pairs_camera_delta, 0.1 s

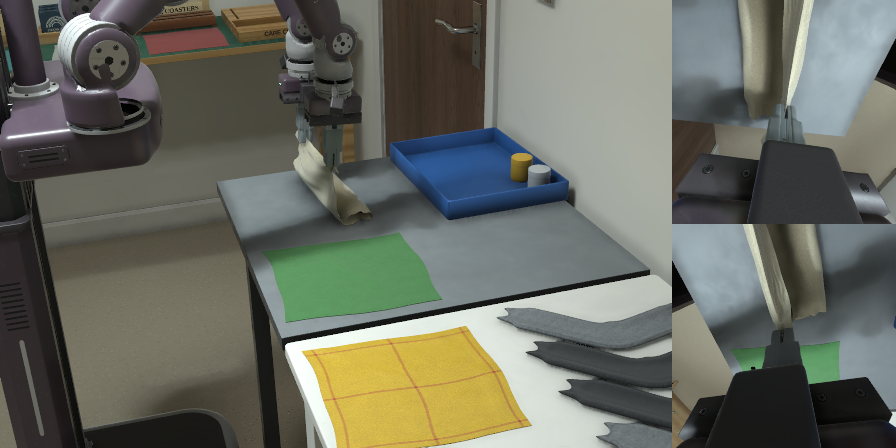R -8 -120 1724, -3 89 45, 97 -9 24, 2. L -61 -176 1878, 0 92 39, -97 9 -23, 2. Base. Camera 766, -5 -90 -43

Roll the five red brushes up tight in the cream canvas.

R: position x=+14 y=-4 z=+2 rotation rx=+0.2 ry=+0.4 rz=-0.8 grip=-2 | L: position x=+12 y=-4 z=+2 rotation rx=+0.3 ry=+0.5 rz=-1.0 grip=-2 | base forward=+0 left=+0 turn_left=+0.0
